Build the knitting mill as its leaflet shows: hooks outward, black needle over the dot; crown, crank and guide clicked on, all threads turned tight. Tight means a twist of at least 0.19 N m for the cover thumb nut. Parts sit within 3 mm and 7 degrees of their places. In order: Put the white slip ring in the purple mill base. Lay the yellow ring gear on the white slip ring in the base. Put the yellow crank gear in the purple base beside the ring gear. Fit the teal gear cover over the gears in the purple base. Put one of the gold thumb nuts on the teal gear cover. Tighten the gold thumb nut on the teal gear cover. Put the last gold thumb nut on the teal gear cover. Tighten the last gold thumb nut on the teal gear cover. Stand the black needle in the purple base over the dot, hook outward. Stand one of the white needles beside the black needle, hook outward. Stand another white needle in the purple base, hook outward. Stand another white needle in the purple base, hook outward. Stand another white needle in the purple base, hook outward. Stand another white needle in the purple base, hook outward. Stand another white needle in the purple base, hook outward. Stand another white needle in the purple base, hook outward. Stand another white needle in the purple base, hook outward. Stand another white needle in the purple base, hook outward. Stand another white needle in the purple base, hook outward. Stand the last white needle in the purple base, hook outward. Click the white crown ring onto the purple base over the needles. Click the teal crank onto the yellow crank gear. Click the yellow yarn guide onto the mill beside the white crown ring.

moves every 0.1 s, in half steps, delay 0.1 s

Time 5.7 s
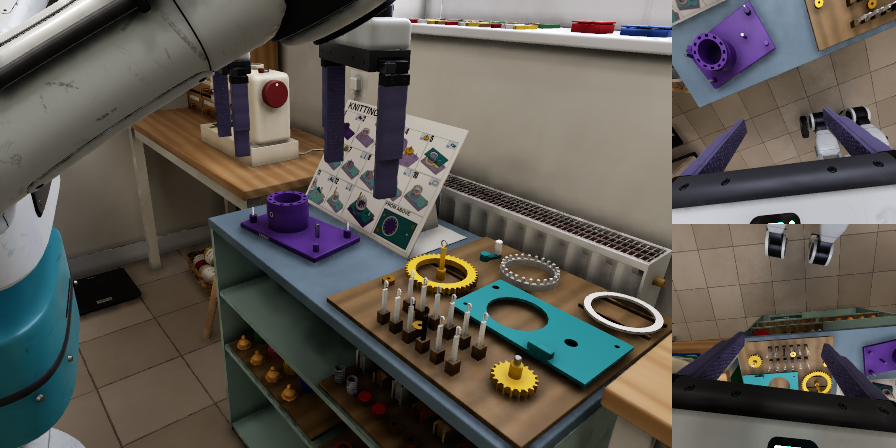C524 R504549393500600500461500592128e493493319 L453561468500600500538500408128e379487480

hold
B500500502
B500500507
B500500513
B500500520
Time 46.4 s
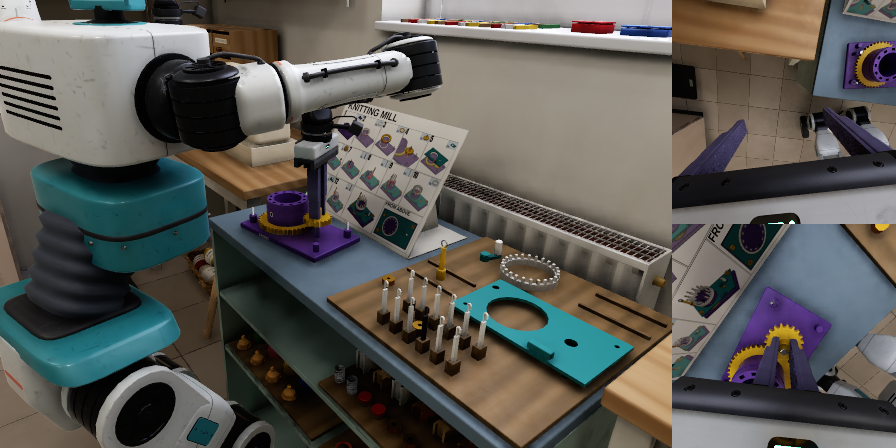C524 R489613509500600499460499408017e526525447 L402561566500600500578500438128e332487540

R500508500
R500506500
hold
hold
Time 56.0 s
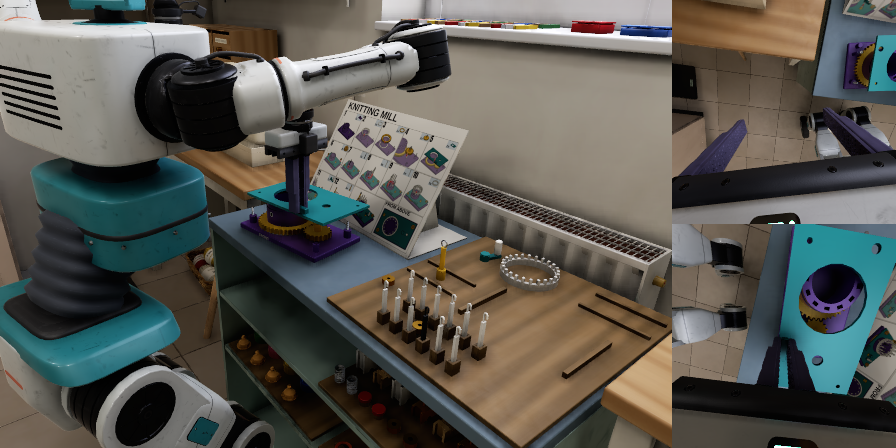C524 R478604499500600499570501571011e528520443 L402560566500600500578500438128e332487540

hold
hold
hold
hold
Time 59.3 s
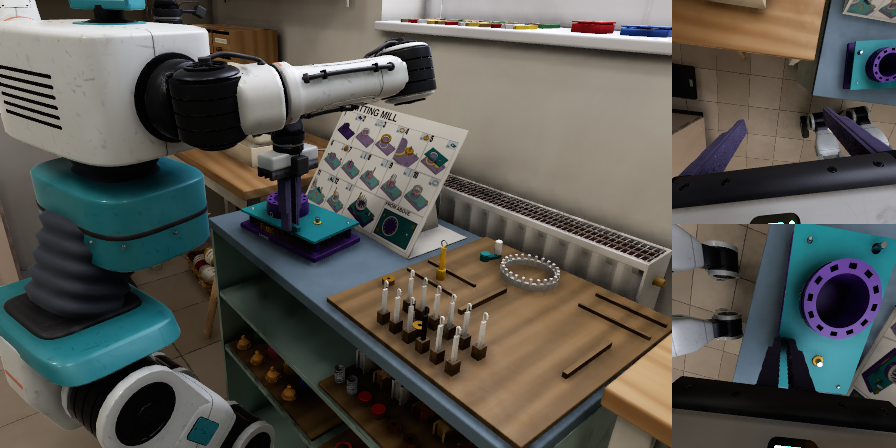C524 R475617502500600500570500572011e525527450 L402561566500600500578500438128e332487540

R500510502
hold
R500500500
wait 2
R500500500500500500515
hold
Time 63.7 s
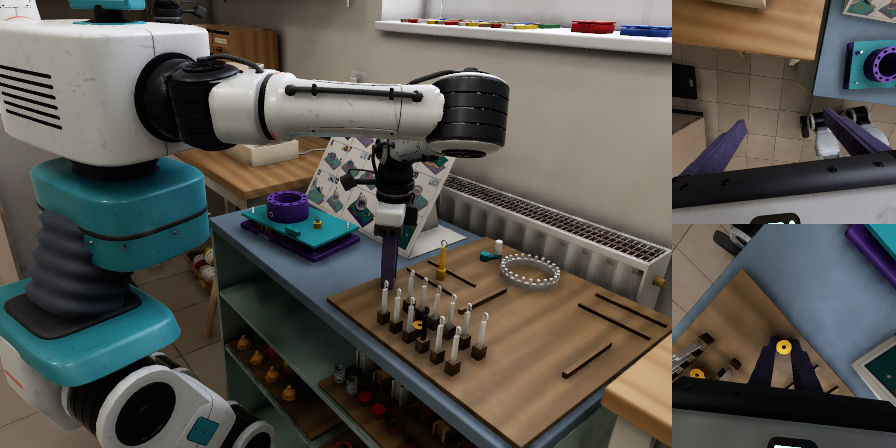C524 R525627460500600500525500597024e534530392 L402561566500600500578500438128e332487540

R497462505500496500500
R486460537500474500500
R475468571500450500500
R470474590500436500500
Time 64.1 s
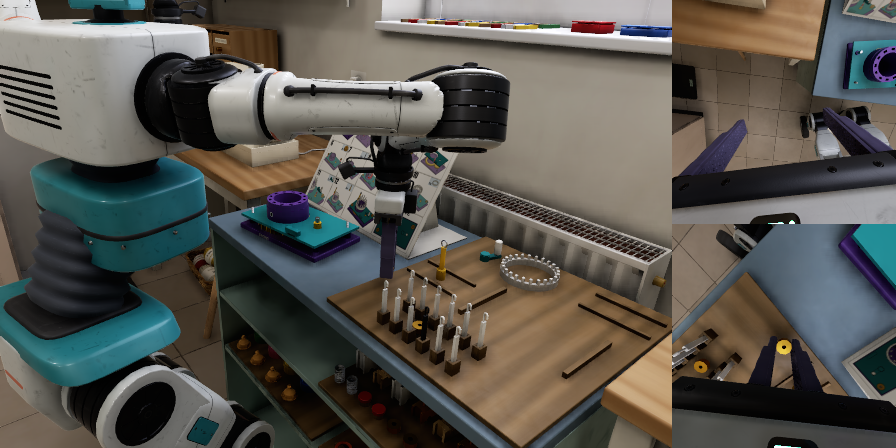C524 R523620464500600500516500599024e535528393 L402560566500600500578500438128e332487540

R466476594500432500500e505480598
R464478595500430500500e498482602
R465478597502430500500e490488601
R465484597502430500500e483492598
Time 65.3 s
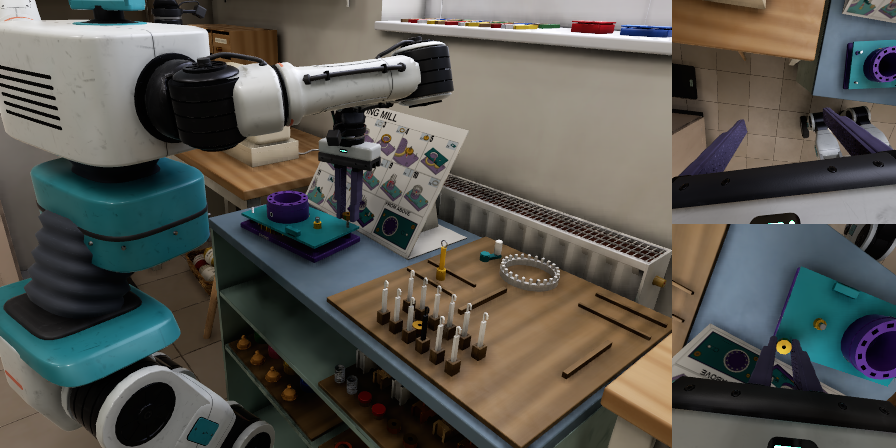C524 R507614510500600500416500554024e529526441 L402560566500600500578500438128e332487540

R500502498
R500504498
R502506498
R502506500
R500508500
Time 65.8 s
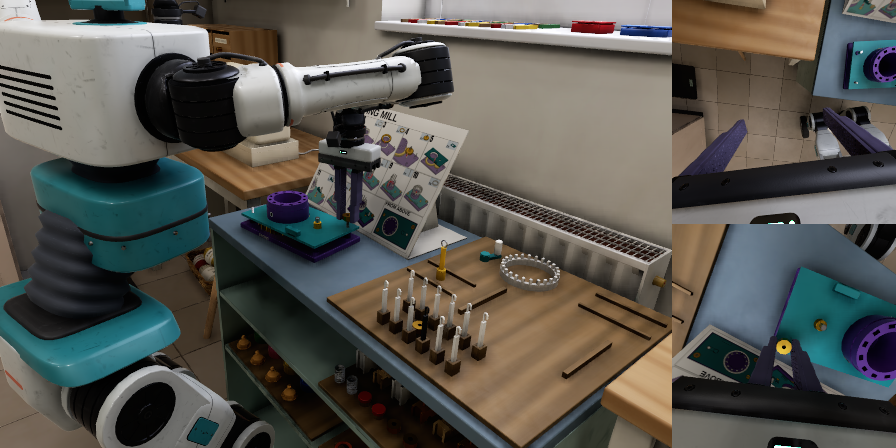C524 R507615510500600500416500554024e530526441 L402561566500600500578500438128e332487540

R500508500
R500506500
hold
hold
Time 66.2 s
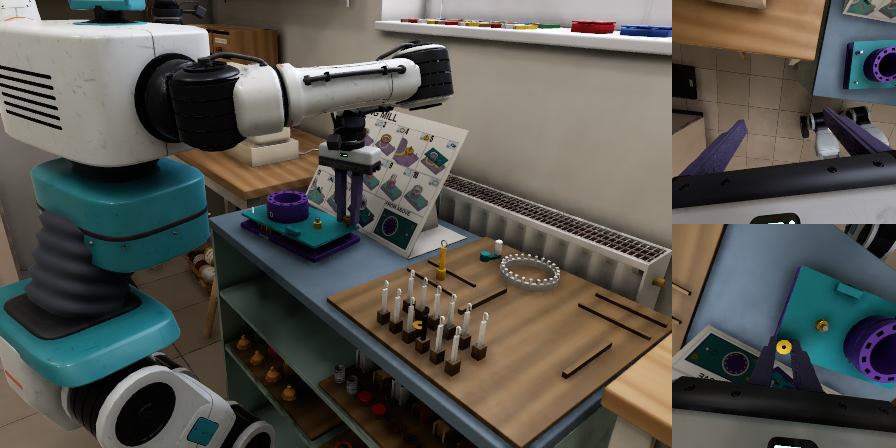C524 R507616510500600500416500554024e530527441 L402561566500600500578500438128e332487540

hold
R500506500
R500510500500508500500
R500508500500546500500
R500502500498588500500
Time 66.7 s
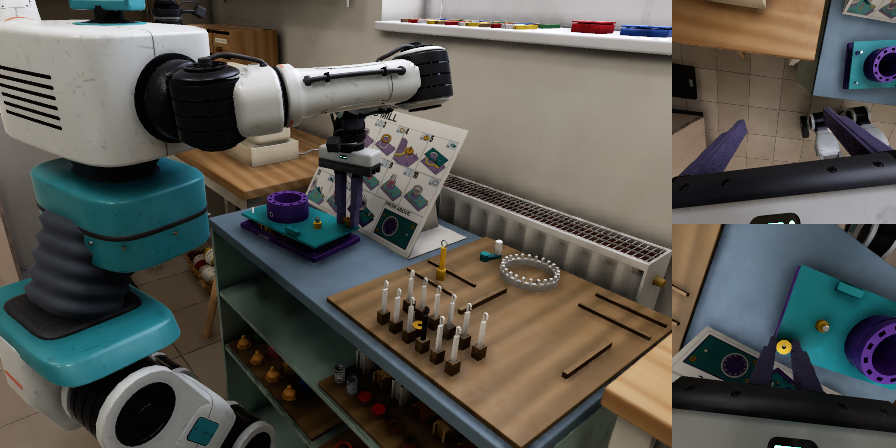C524 R507618510500600500417500556024e530528441 L402561566500600500578500438128e332487540

R500500500500608500500e498492502
R500500500500610500500
R500500500500610500500
R500500500500610500500
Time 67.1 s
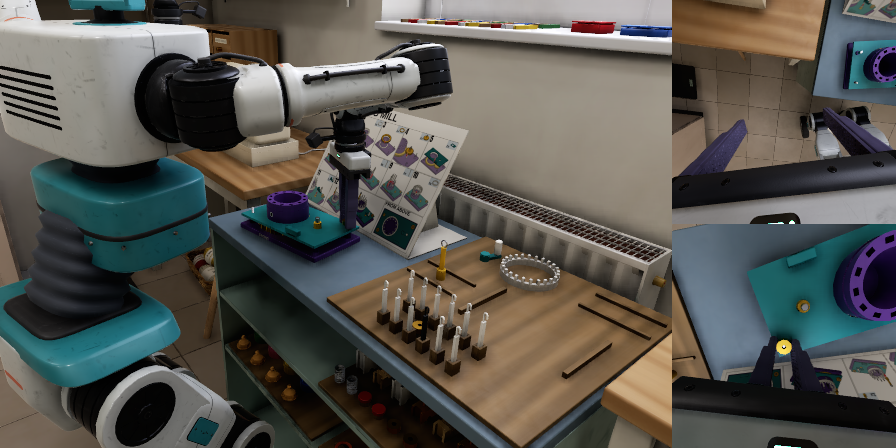C524 R507618510500600500478500598023e529527442 L402561566500600500578500438128e332487540

R500500500500610500500e498492502
R500500500500610500500
R500500500500610500500
R500500500500610500500
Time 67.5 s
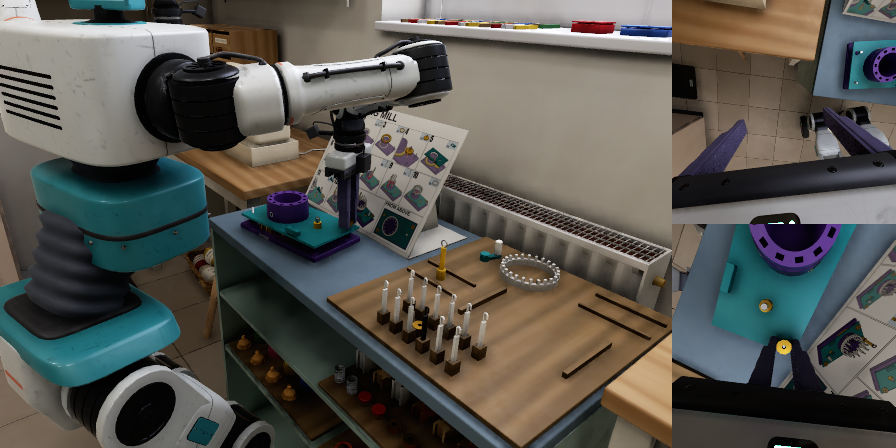C524 R507618510500600500559500581023e529526442 L402560566500600500578500438128e332487540

R500500500500610500500e498494502
R500500500500610500500
R500500500500610500500
R500500500500610500500e498488500
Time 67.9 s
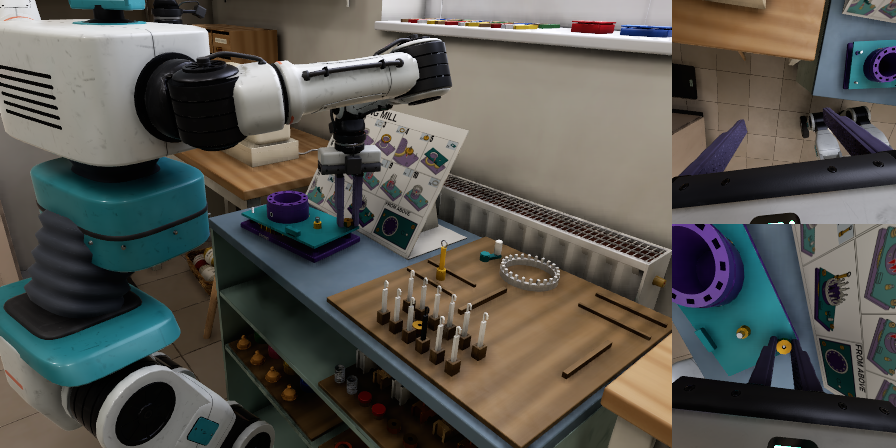C524 R507618510500600500600500510023e529525443 L402560566500600500578500438128e332487540

R500500500500610500500
R500500500500610500500
R500500500500610500500
R500500500500610500500
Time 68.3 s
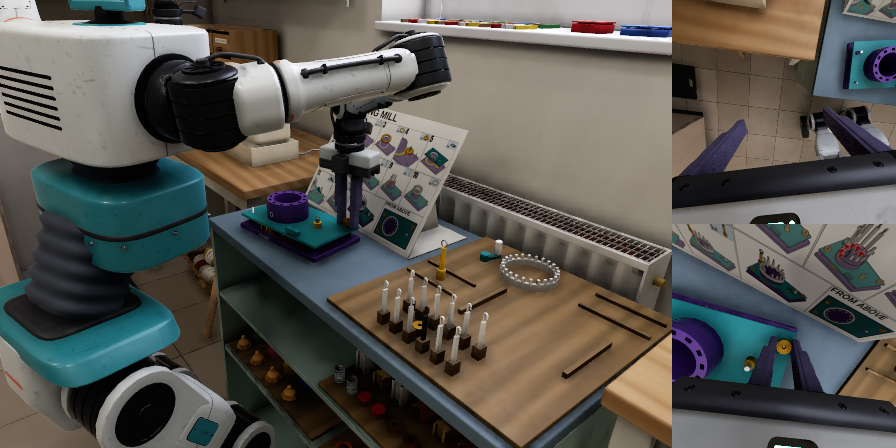C524 R507618510500600500573500432023e528523443 L402561566500600500578500438128e332487540

R500500500500610500500
R500500500500610500500e498488500
R500500500500612500500
R500500500500612500500
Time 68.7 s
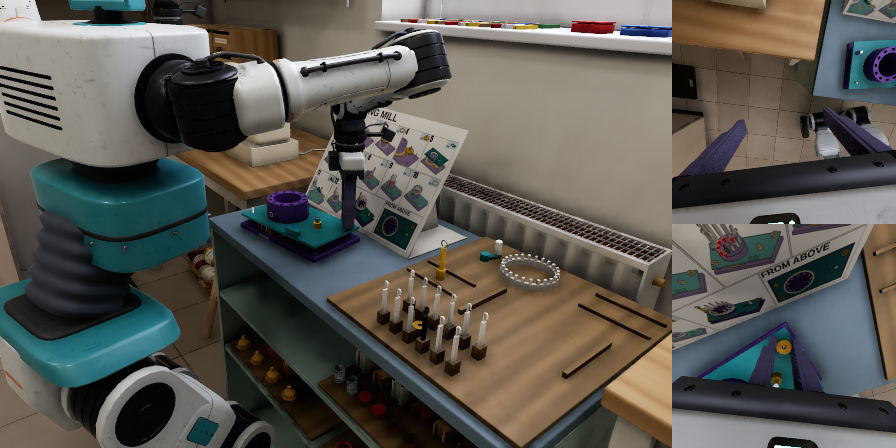C524 R507618510500600500498500400023e528522444 L402560566500600500578500438128e332487540

R500500500500610500500
R500500500500602500510
R500500500500564500508
R500500500500522500500
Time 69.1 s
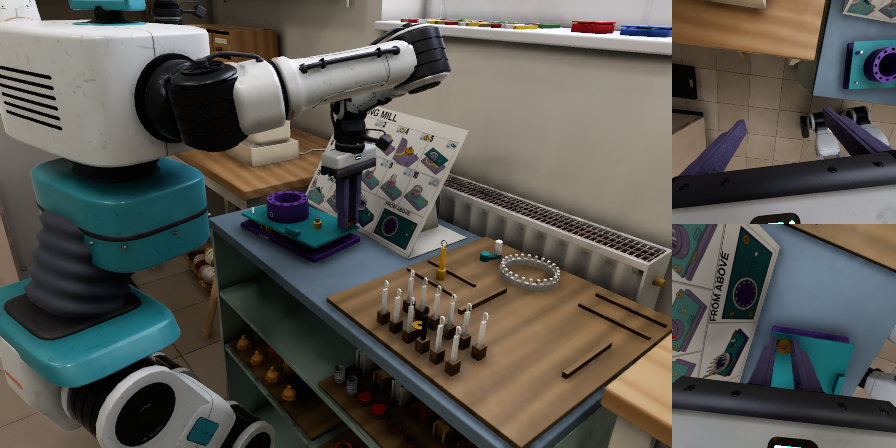C524 R507618510500600500425500434023e528521444 L402561566500600500578500438128e332487540

hold
hold
hold
R500500500500492500500
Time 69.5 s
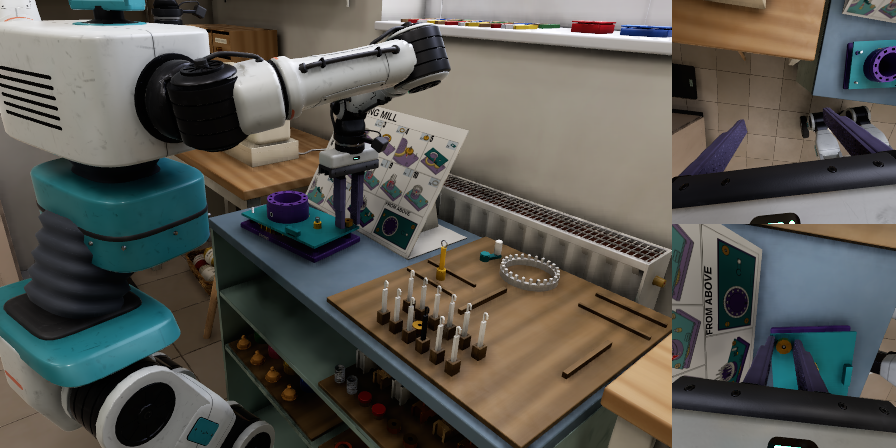C524 R507618510500600500419500442031e528520444 L402561566500600500578500438128e332487540

R500500500500450500500
R500500500500406500500e500500500
R502502500500388500500
R500500500500384498500
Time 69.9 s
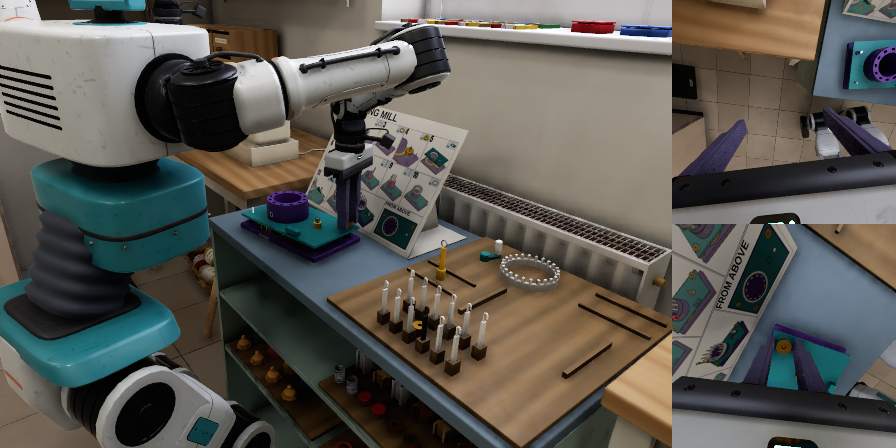C524 R507618510500600500455500411031e528521444 L402560566500600500578500438128e332487540

R500500498500382500500
R500500500500382500500
R502500500500384500500
R498500500500384500500e500500500
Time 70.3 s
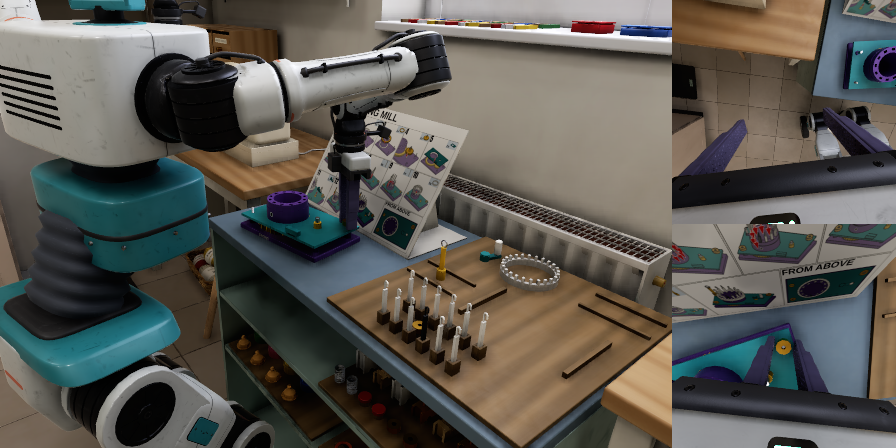C524 R507618510500600500542500409031e528523443 L402561566500600500578500438128e332487540

R500500500500384500500
R500500500500384500500
R500500500500384500500
R500500502500382500500
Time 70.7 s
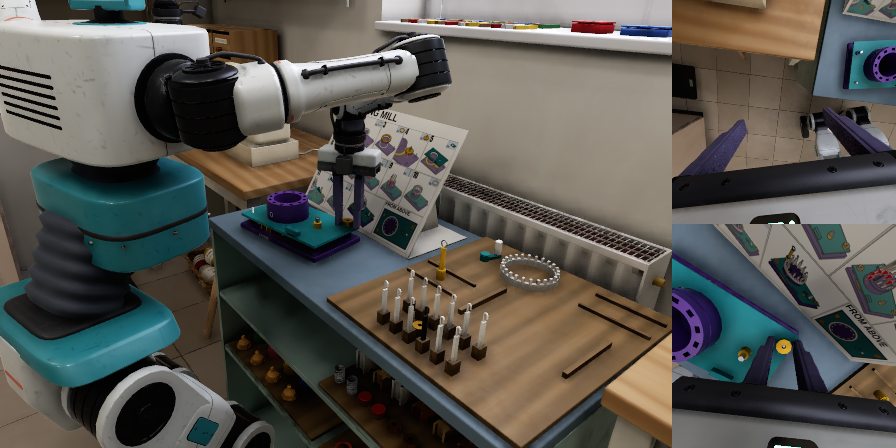C524 R507618510500600500597500476031e528524443 L402561566500600500578500438128e332487540

R500500500500382500500
R500502498500384500500e502504498
R500500500500384500500
R500498502500384500500
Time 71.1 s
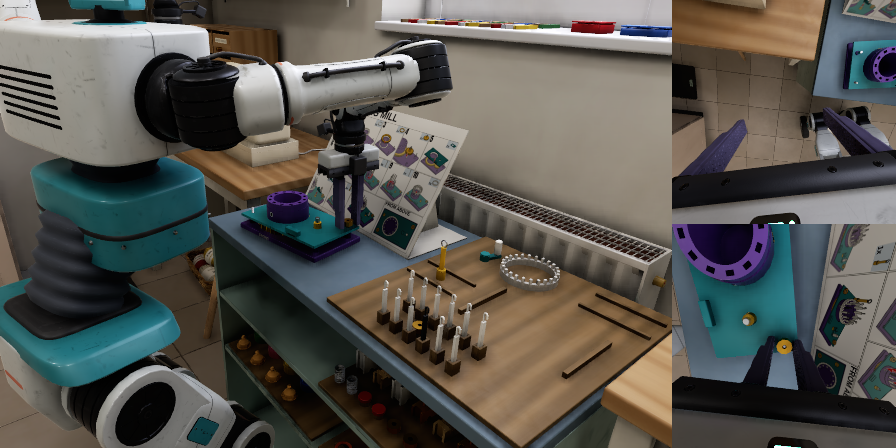C524 R507618510500600500579500561031e529526442 L402560566500600500578500438128e332487540

R500500500500384500500
R500502500500384500500e500500500
R500500500498384500500
R500498500498382500500
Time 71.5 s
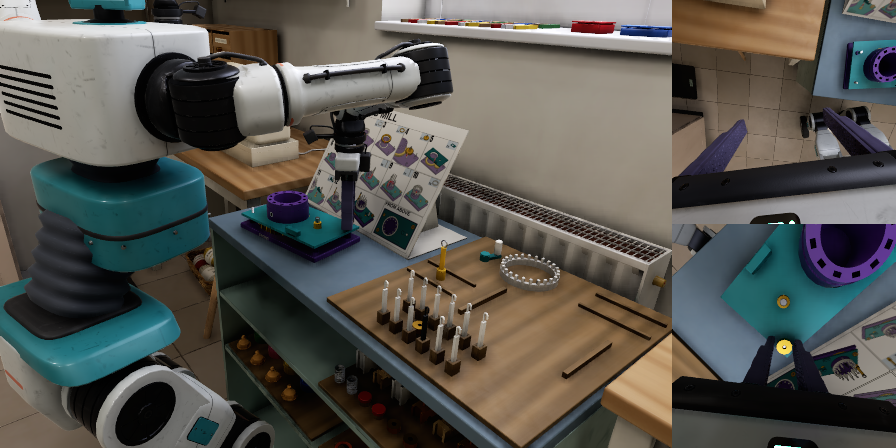C524 R507618510500600500502500600031e529527442 L402561566500600500578500438128e332487540

R500500500500382500500
R500502500500384500500
R500500500500384500500e500502500
R500500500500392500500
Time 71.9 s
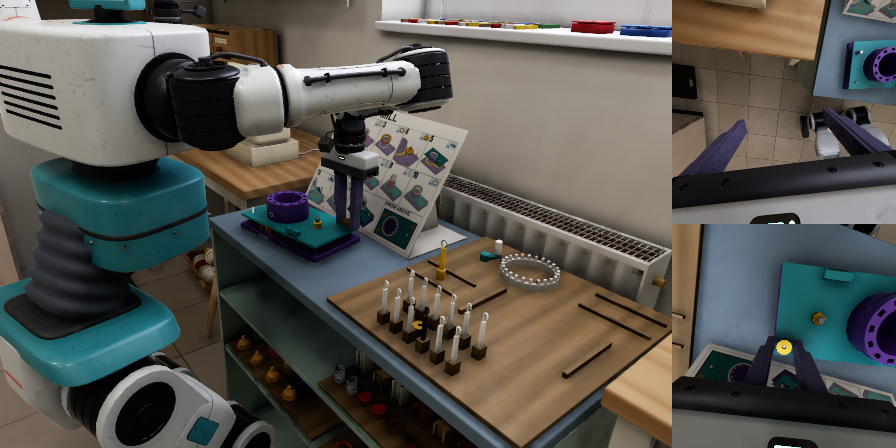C524 R507618510500600500423500564031e529528442 L402561566500600500578500438128e332487540

R500500500500434500500
R500500500500478500500
hold
hold
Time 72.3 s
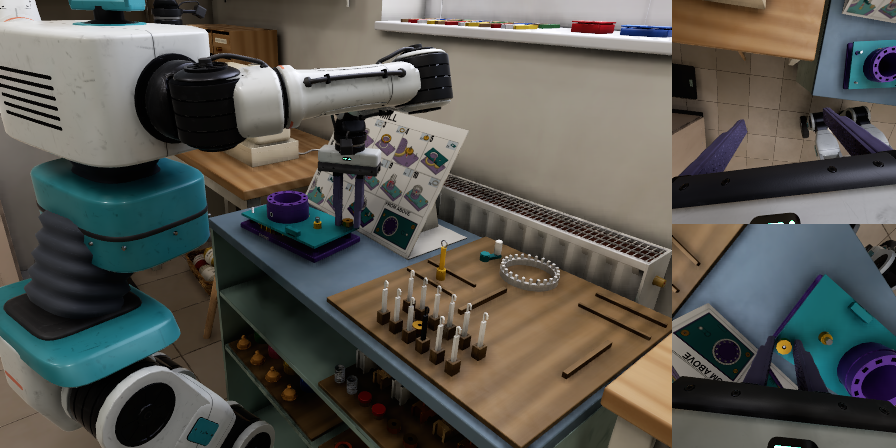C524 R507618510500600500404500528031e530528442 L402560566500600500578500438128e332487540

R500500500500500500482
hold
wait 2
R500500500500508500500
R500500500500550500500
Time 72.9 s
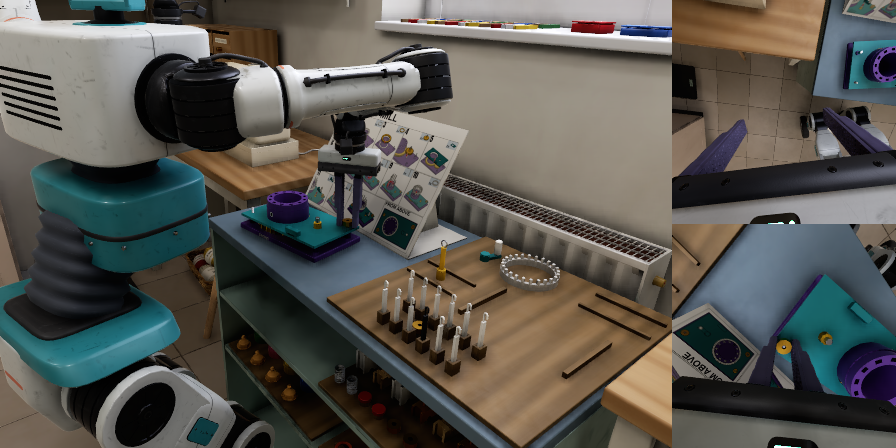C524 R507618510500600500404500527024e530528442 L402561566500600500578500438128e332487540

R500500500500594500500e498490502
R500500500500612500500
R500500500500616500500
R500500500500618500500
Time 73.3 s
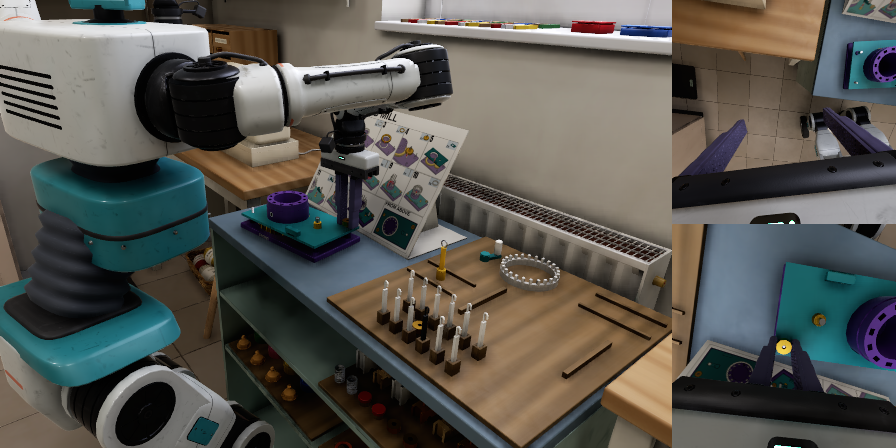C524 R507618510500600500436500577024e529527442 L402560566500600500578500438128e332487540

R500500500500618500500
R500500500500616500500
R500500500500616500500e498492502
R500500500500616500500
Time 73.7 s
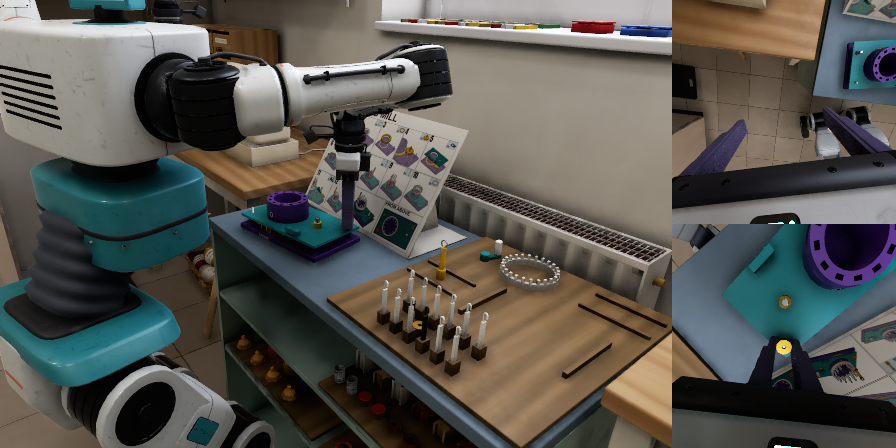C524 R507618510500600500520500598024e529527442 L402561566500600500578500438128e332487540

R500500500500616500500
R500500500500618500500e498494502
R500500500500618500500
R500500500500616500500
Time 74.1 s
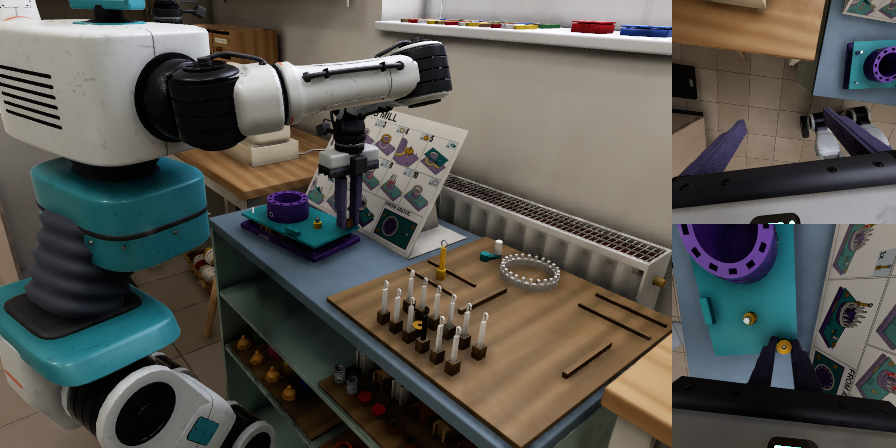C524 R507618510500600500589500545024e529526443 L402560566500600500578500438128e332487540

R500500500500616500500e500492498
R500500500500616500500
R500500500500616500500
R500500500500618500500e498488500
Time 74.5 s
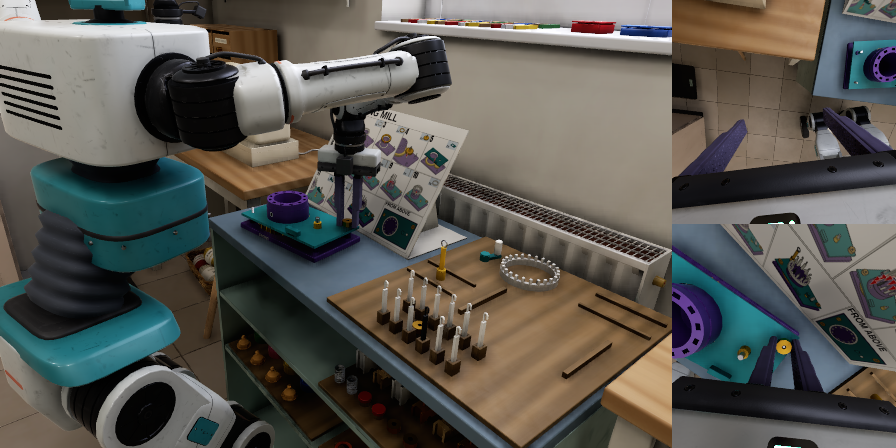C524 R507618510500600500591500459024e529524443 L402561566500600500578500438128e332487540

R500500500500618500500
R500500500500616500500
R500500500500616500500
R500500500500616500500
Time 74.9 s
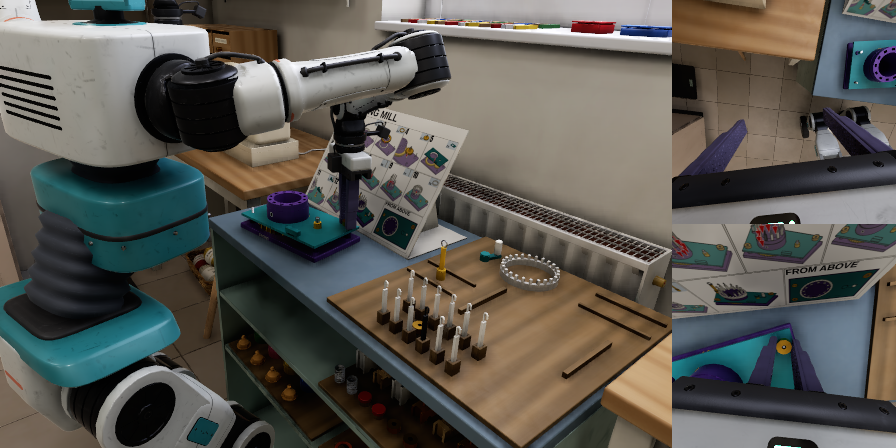C524 R507618510500600500525500403024e528523444 L402561566500600500578500438128e332487540

R500500500500618500500
R500500500500618500500e496486503
R500500500500608500510
R500500500500566500507
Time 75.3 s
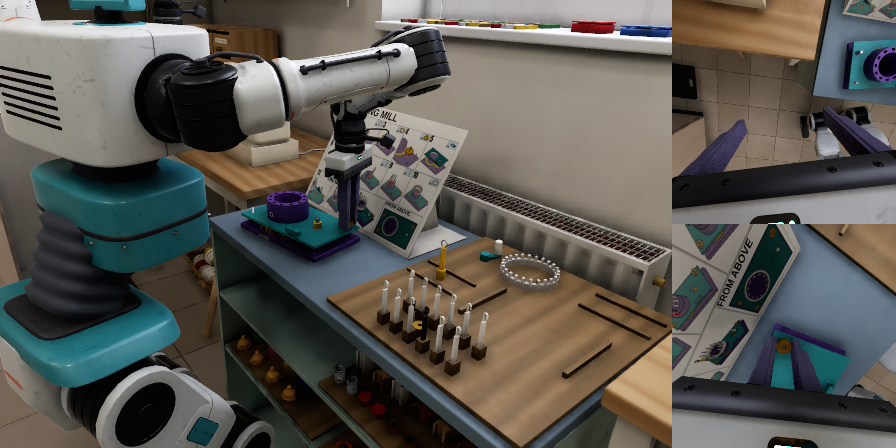C524 R507618510500600500439500421024e528521444 L402561566500600500578500438128e332487540

R500500500500522500500
hold
R500500500500492500500
R500500500500450500500
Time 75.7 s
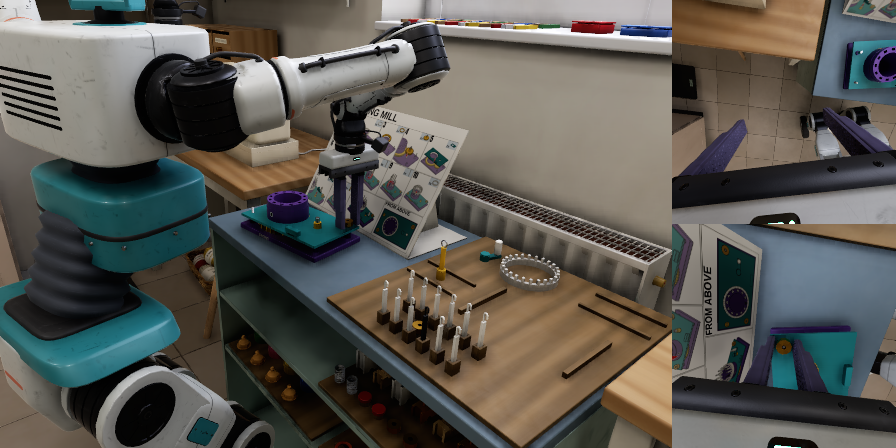C524 R507618510500600500419500442031e527520444 L402561566500600500578500438128e332487540

R500500500500406500500
R502500500500388500500
R500500500500384500500
R500500500500382500500e502504498
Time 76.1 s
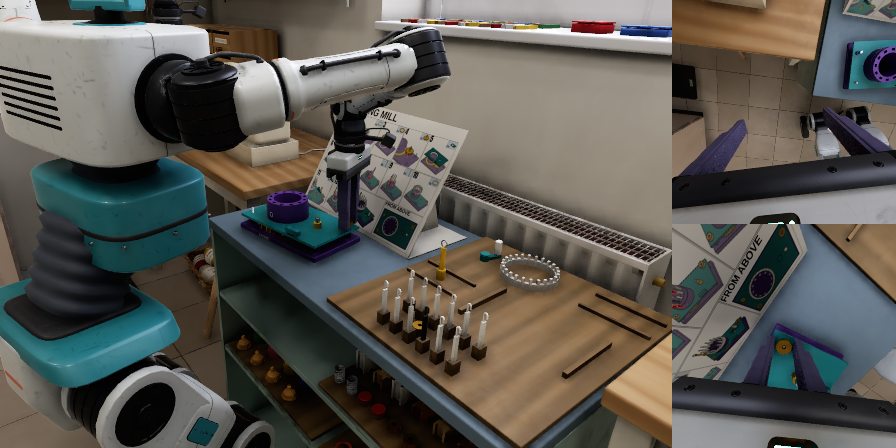C524 R507618510500600500465500406031e528522444 L402561566500600500578500438128e332487540

R500500500500382500500
R500500500502384500500
R500502500502384500500
R500500500500384500500e500500500
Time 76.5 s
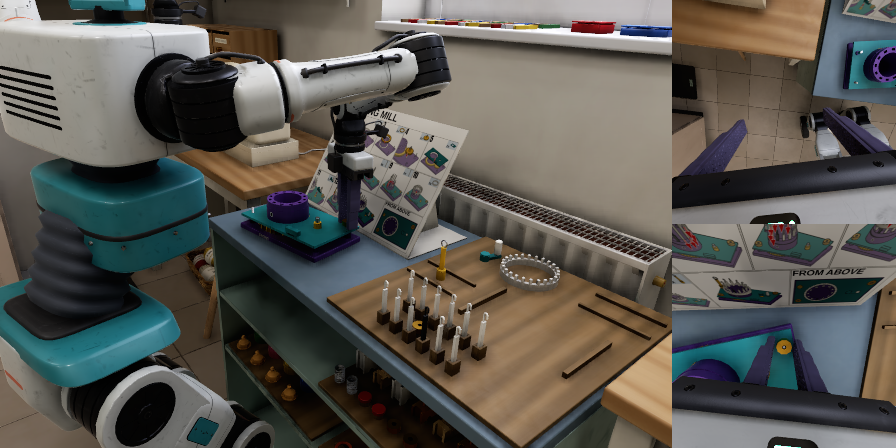C524 R507618510500600500552500415031e528524443 L402561566500600500578500438128e332487540

R500500500500384500500
R500500500500382500500
R500500500500382500500
R500500500500384500500
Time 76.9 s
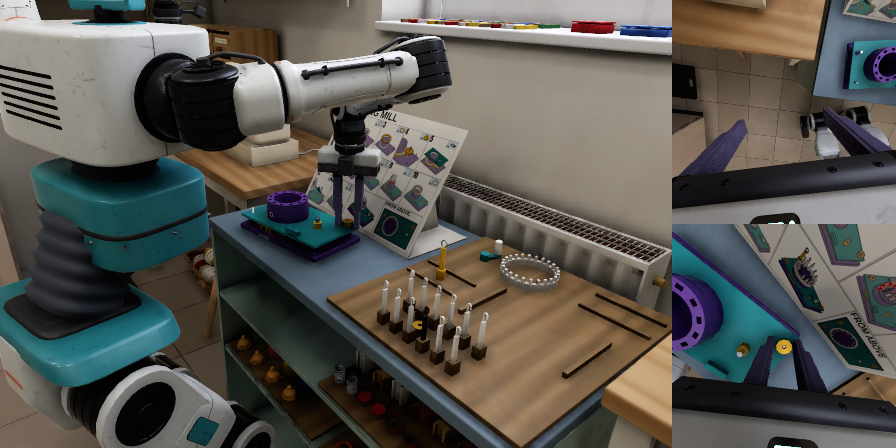C524 R507618510500600500599500488031e529525443 L402561566500600500578500438128e332487540

R500500500500384500500
R500500500500384500500e500500500
R500500500500384500500
R500500500500384500500
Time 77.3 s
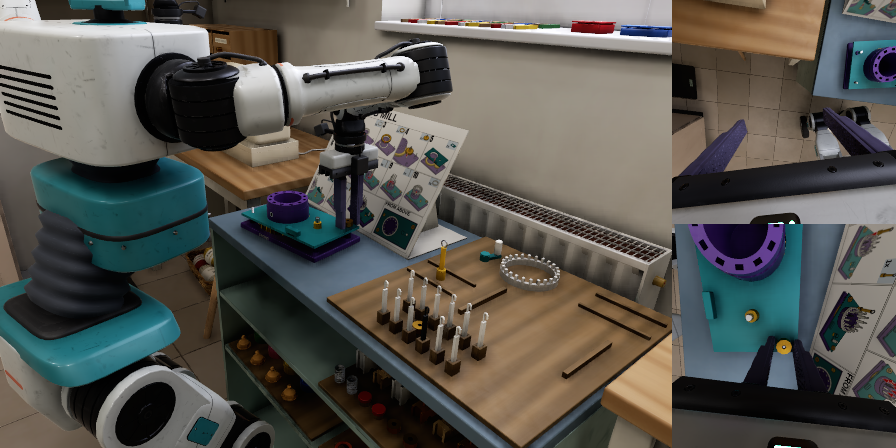C524 R507618510500600500572500570031e529526442 L402560566500600500578500438128e332487540

R500500500500384500500
R500500500500382500500
R500500500500382500500e500500500
R500500500500384500500
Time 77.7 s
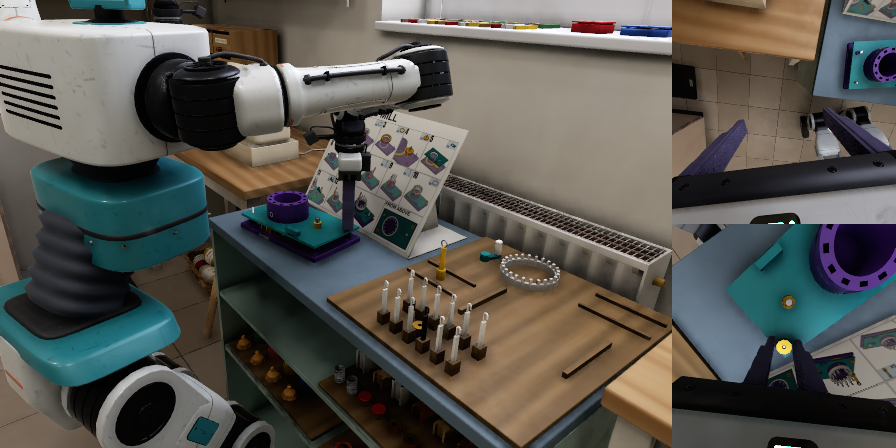C524 R507618510500600500490500600031e529528442 L402561566500600500578500438128e332487540

R500500500500384500500
R500500500500384498500
R500500500500392498500
R500500500500432500500
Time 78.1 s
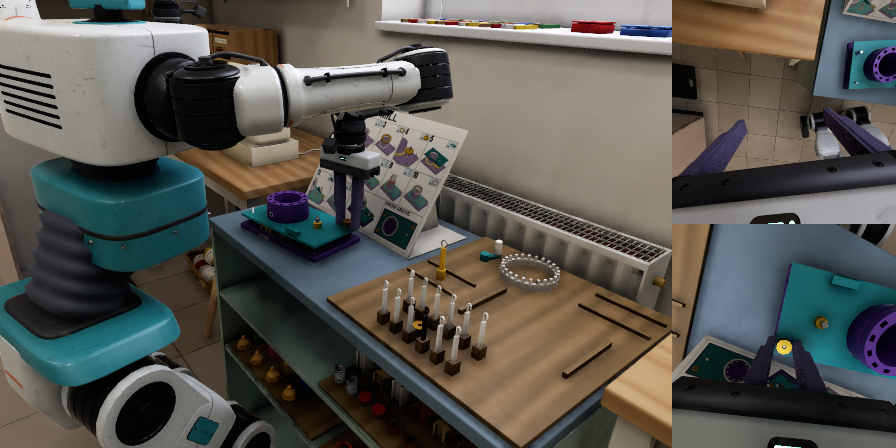C524 R507618510500600500416500555031e530528442 L402561566500600500578500438128e332487540

hold
hold
hold
R500500500500500500482
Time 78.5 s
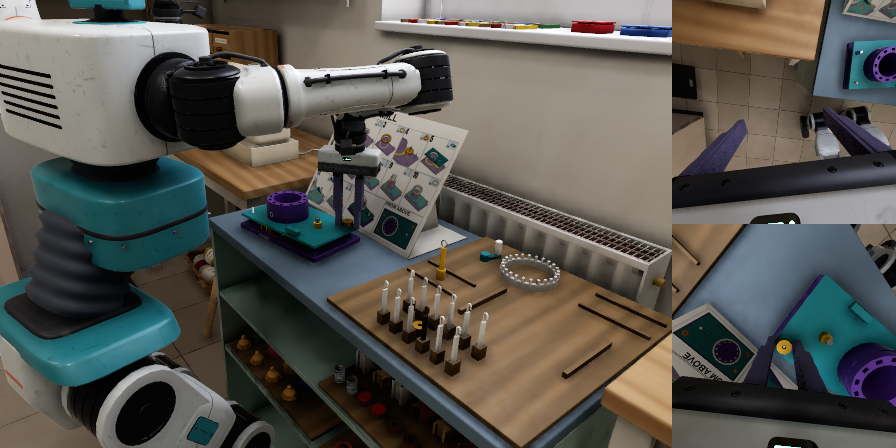C524 R507618510500600500404500527031e530529441 L402561566500600500578500438128e332487540

hold
hold
hold
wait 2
R500500500500528500500e497494507
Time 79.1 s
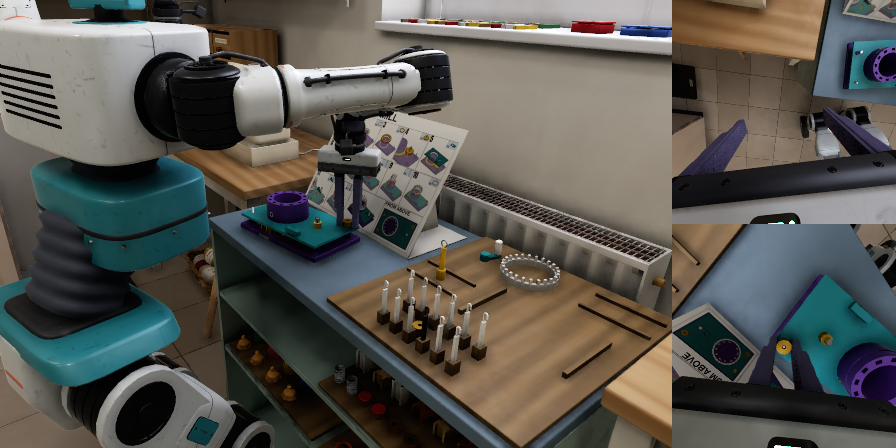C524 R507618510500600500404500527024e530529441 L402561566500600500578500438128e332487540

R500500500500574500500
R500500500500606500500
R500500500500616500500
R500500500500616500500e498492502
